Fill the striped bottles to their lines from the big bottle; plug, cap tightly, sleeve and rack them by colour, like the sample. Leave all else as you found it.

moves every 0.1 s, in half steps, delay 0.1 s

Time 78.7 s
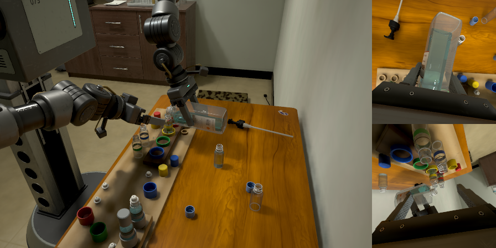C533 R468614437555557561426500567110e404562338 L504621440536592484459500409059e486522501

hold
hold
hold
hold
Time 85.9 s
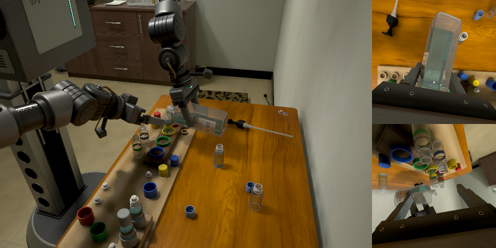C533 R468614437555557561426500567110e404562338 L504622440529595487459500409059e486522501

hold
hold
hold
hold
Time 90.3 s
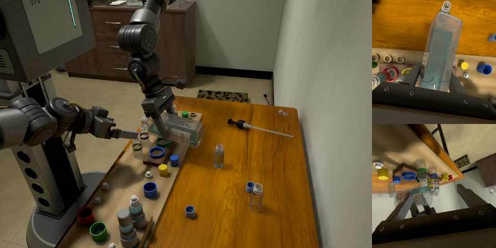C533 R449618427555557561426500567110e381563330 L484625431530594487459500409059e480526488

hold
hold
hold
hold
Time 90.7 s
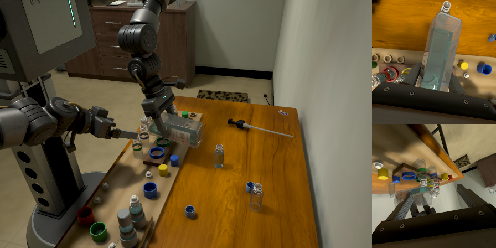C533 R449618427555557561426500567110e381563330 L484625430530594487459500409059e480526488

hold
hold
hold
hold
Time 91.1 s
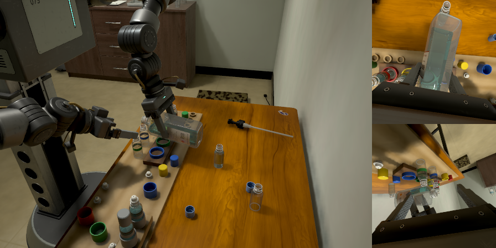C533 R449618427555557561426500567110e381563330 L484625430530594487459500409059e480526488

hold
hold
hold
hold
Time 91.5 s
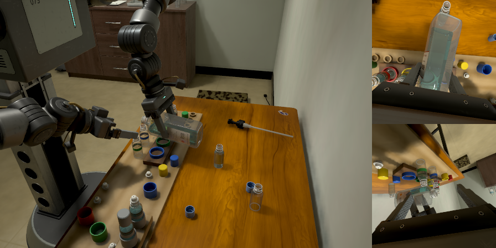C533 R449618427555557561426500567110e381563330 L484625430530594487459500409059e480526488

hold
hold
hold
hold
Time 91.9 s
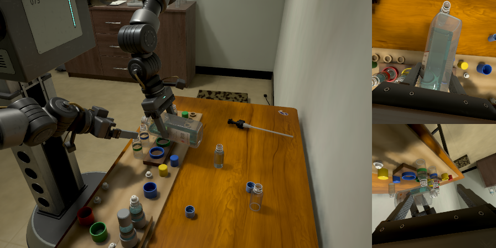C533 R449618427555557561426500567110e381563330 L484625430530594487459500409059e480526488

hold
hold
hold
hold
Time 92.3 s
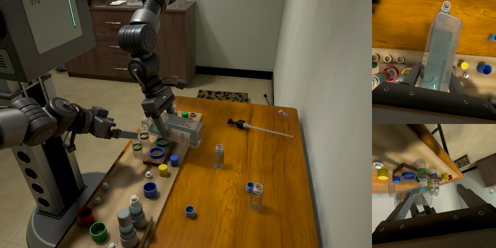C533 R449618427555557561426500567110e381563330 L484625430530594487459500409059e480526488

hold
hold
hold
hold
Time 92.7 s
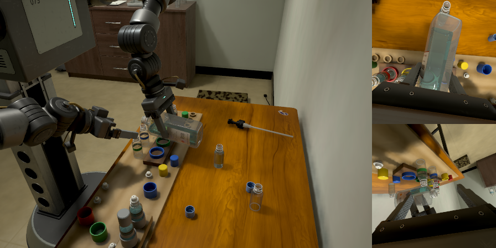C533 R449618427555557561426500567110e381563330 L484625430530594487459500409059e480526488

hold
hold
hold
hold
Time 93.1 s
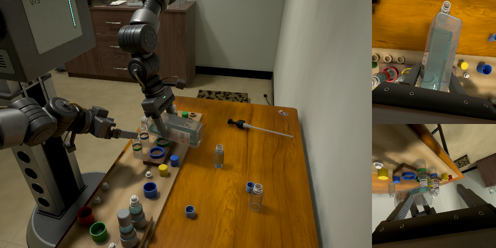C533 R449618427555557561426500567110e381563330 L484625430530594487459500409059e480526488

hold
hold
hold
hold
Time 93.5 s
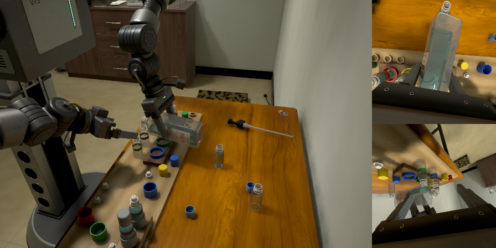C533 R449618427555557561426500567110e381563330 L484625430530594487459500409059e480526488

hold
hold
hold
hold
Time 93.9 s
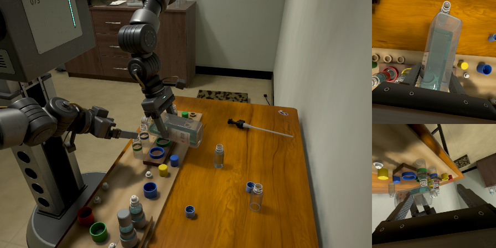C533 R449618427555557561426500567110e381563330 L484625430530594487459500409059e480526488

hold
hold
hold
hold
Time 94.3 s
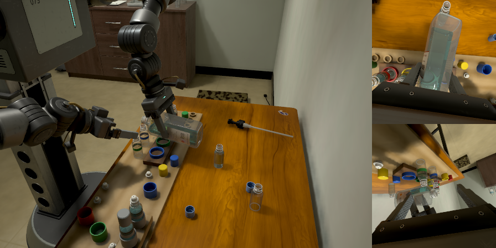C533 R449618427555557561426500567110e381563330 L484625430530594487459500409059e480526488

hold
hold
hold
hold
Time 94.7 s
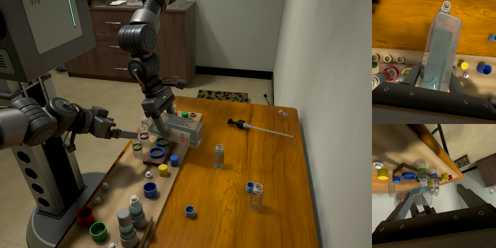C533 R449618427555557561426500567110e381563330 L484625430530594487459500409059e480526488

hold
hold
hold
hold
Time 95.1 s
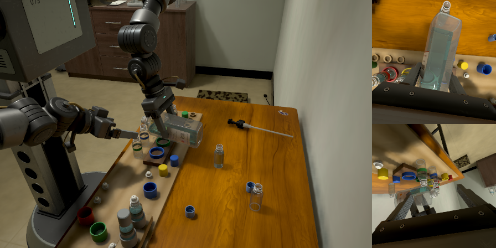C533 R449618427555557561426500567110e381563330 L484625430530594487459500409059e480526488

hold
hold
L498498501499500496500
L498500501498500494500
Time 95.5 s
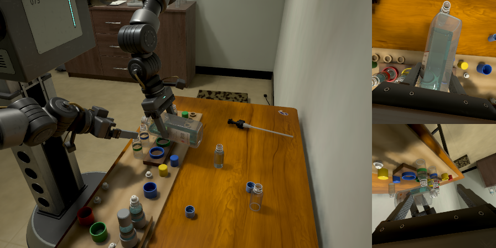C533 R449618427555557561426500567110e381563330 L484625430530594487459500409059e480526488

L498500501497500493500
L498500501498500494500
L498500501496500495500
L500500500496500495500
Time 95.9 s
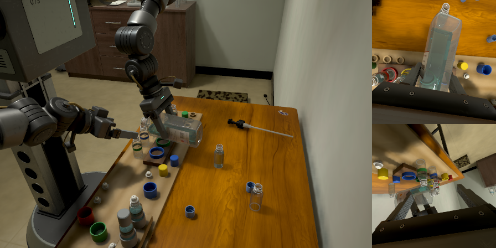C533 R449618427555557561426500567110e381563330 L484625430534593485459500409059e479526488

L501498502498500494500
hold
hold
L500498500499500498500
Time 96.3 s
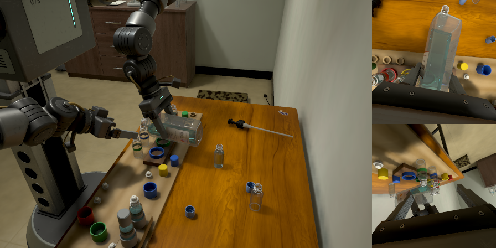C533 R449618427555557561426500567110e381563330 L484625431536592484459500409059e479527487

hold
hold
hold
hold
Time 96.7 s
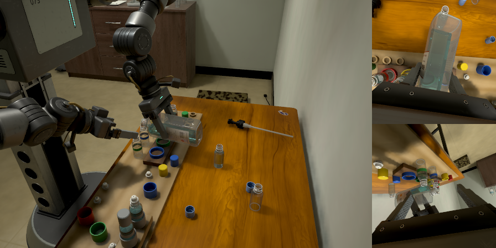C533 R449618427555557561426500567110e381563330 L484625430537591484459500409059e479527487

hold
hold
hold
hold
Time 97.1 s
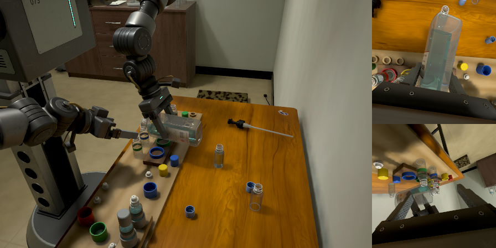C533 R449618427555557561426500567110e381563330 L484625430537591484459500409059e479527487

hold
hold
L500496500499500498500
hold
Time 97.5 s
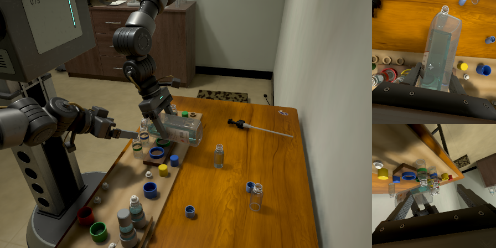C533 R449618427555557561426500567110e381563330 L484625430537591484459500409059e479527487

hold
hold
hold
hold
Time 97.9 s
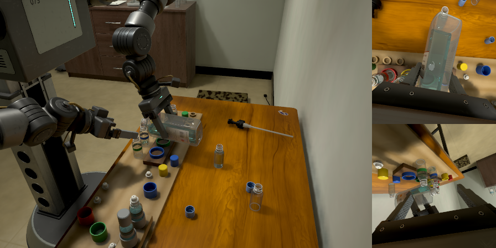C533 R449618427555557561426500567110e381563330 L484625430538591483459500409059e479526487

hold
hold
hold
hold
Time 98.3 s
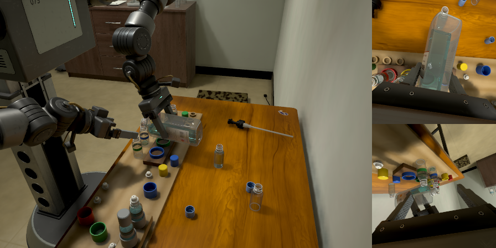C533 R449618427555557561426500567110e381563330 L484625430538591483459500409059e479526487

hold
hold
hold
hold
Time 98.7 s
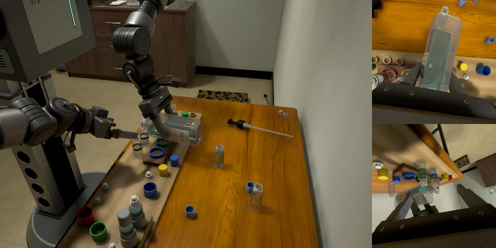C533 R449618427555557561426500567110e381563330 L484625430538591483459500409059e479526487

hold
hold
hold
hold
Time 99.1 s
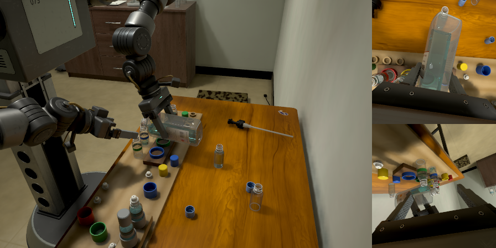C533 R449618427555557561426500567110e381563330 L484625430538591483459500409059e479526487

hold
hold
hold
hold
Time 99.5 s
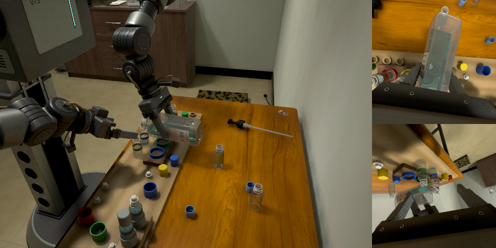C533 R449618427555557561426500567110e381563330 L484625430538591483459500409059e479526487

hold
hold
L498498501499500498500
hold
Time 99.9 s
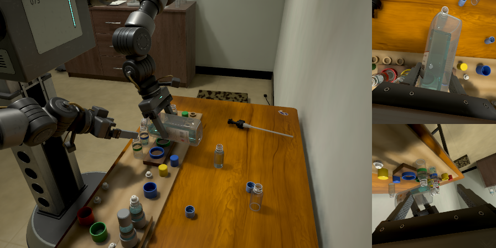C533 R449618427555557561426500567110e381563330 L484625430538591483459500409059e479526487

hold
L501496502
hold
hold
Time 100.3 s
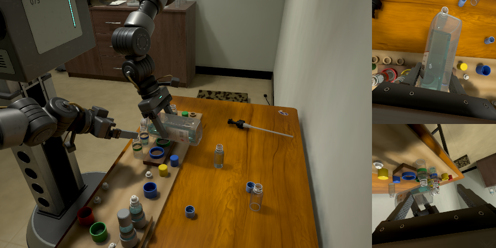C533 R449618427555557561426500567110e381563330 L484625431538591483459500409059e479526487

hold
hold
hold
hold
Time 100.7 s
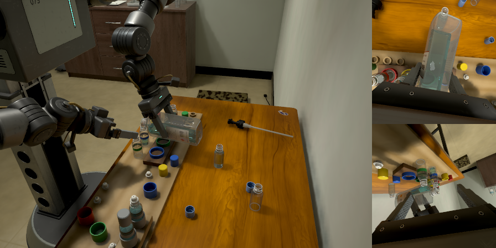C533 R449618427555557561426500567110e381563330 L484625431538591483459500409059e479526487

hold
hold
hold
hold
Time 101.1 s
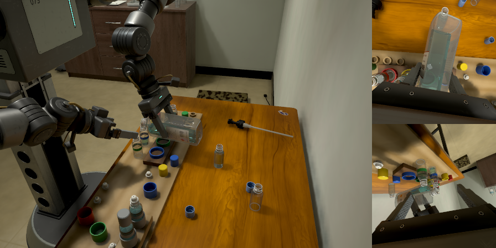C533 R449618427555557561426500567110e381563330 L484625431538591483459500409059e479526487

hold
hold
hold
hold
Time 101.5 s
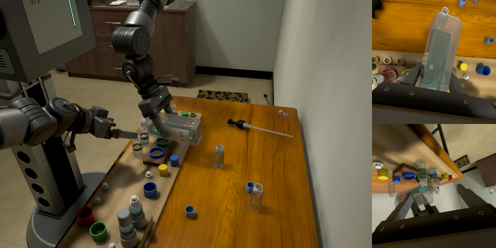C533 R449618427555557561426500567110e381563330 L484625431538591483459500409059e479526487

hold
L500498500499500498500
hold
hold
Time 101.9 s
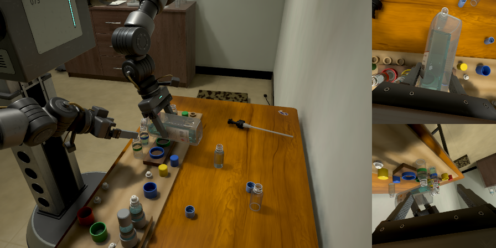C533 R449618427555557561426500567110e381563330 L484625431539591483459500409059e479526487

hold
hold
hold
hold
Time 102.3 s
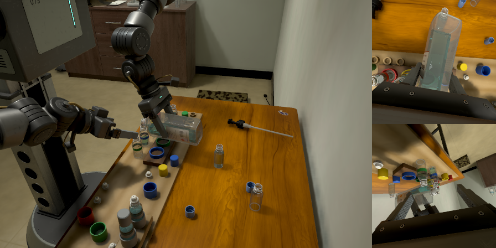C533 R449618427555557561426500567110e381563330 L484625431539591483459500409059e479526487

hold
hold
hold
hold
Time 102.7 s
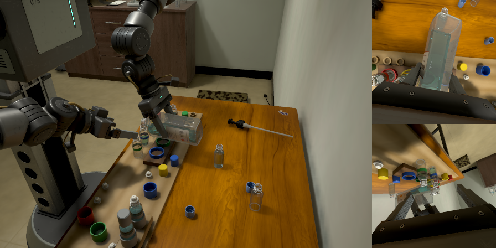C533 R449618427555557561426500567110e381563330 L484625431539591483459500409059e479526487

hold
L498498501
hold
hold
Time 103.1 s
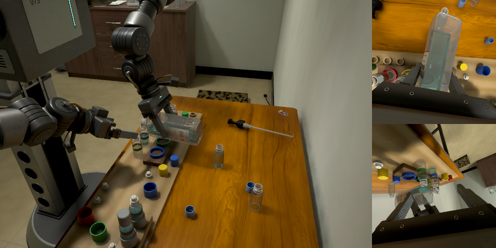C533 R449618427555557561426500567110e381563330 L484625431539591483459500409059e479526487

hold
hold
hold
hold
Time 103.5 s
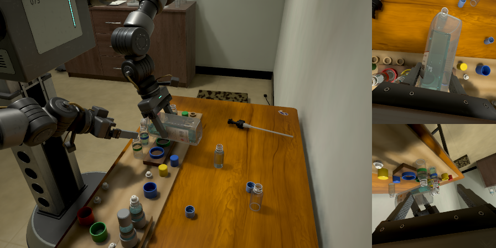C533 R449618427555557561426500567110e381563330 L484624431539591483459500409059e479526487

hold
hold
hold
hold
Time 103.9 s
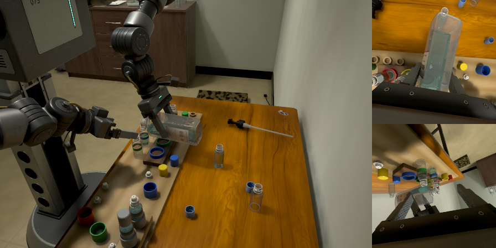C533 R449618427555557561426500567110e381563330 L484624431539591483459500409059e479526487

hold
hold
hold
hold
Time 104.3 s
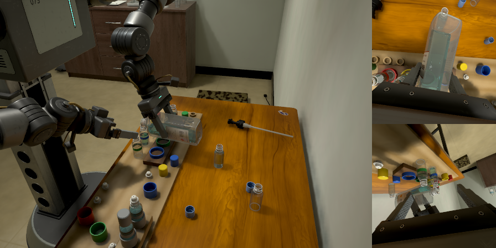C533 R449618427555557561426500567110e381563330 L484624431539591483459500409059e479526487

hold
L500498500499500498500
hold
hold
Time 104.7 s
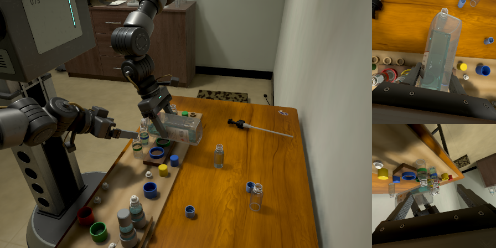C533 R449618427555557561426500567110e381563330 L484624430539590483459500409059e479526487

hold
hold
hold
hold
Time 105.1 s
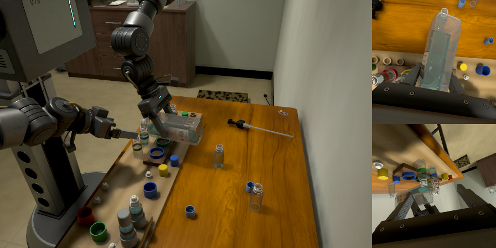C533 R449618427555557561426500567110e381563330 L484624430539590483459500409059e479526487

hold
hold
hold
hold
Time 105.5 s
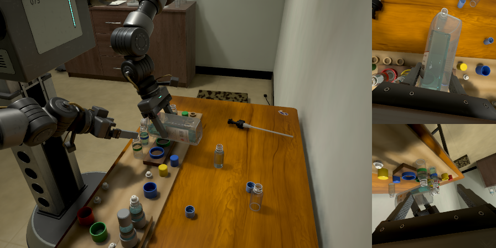C533 R449618427555557561426500567110e381563330 L484624430539590483459500409059e479526487

hold
hold
L501500502501500502500
L501502502502500506500
